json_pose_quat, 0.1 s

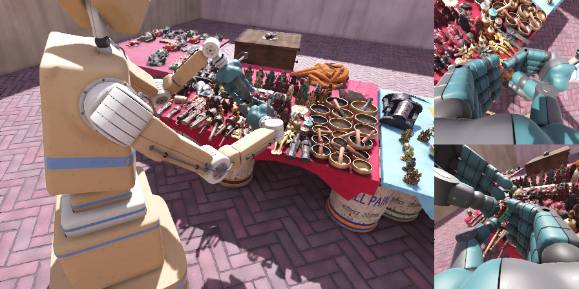R 700 190 635, 15 98 -14, 92 -19 -35, 10, tips 0 -26 180, 43 11 183, 14 11 183, -14 11 183, -43 11 183. L 688 218 694, 56 -28 -78, -19 -96 22, 26, tips 0 27 181, 43 -25 184, 14 -25 184, -14 -25 184, -43 -25 184. Camera 80 -767 1207, 35 74 -57, 91 -41 4
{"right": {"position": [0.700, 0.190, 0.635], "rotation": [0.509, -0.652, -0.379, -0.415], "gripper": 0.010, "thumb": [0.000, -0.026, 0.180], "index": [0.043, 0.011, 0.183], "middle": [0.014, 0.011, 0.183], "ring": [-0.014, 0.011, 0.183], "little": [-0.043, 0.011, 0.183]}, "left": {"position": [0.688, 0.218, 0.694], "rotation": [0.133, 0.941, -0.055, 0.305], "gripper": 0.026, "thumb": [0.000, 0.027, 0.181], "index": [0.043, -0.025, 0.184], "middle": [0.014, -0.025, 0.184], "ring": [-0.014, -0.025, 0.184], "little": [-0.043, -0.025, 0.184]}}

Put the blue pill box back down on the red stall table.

{"right": {"gripper": 0.000, "thumb": [0.000, -0.008, 0.174], "index": [0.043, 0.002, 0.179], "middle": [0.014, 0.003, 0.179], "ring": [-0.014, 0.004, 0.180], "little": [-0.043, 0.004, 0.180]}, "left": {"position": [0.688, 0.215, 0.698], "rotation": [0.073, 0.932, -0.053, 0.352], "gripper": 0.034, "thumb": [0.000, 0.031, 0.180], "index": [0.043, -0.028, 0.184], "middle": [0.014, -0.028, 0.184], "ring": [-0.014, -0.028, 0.184], "little": [-0.043, -0.028, 0.184]}}
